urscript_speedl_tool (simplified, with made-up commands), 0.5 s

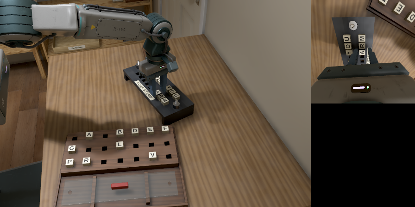R -7 618 736, 0 100 0, -82 0 -57, 30. Camera 697, -2 68 73, 100 2 0

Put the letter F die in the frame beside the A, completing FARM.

speedl(in_tool([0.191, 0.107, 0.009, 0.01, 0.01, -1.65]), a=5)
rq_move(186)
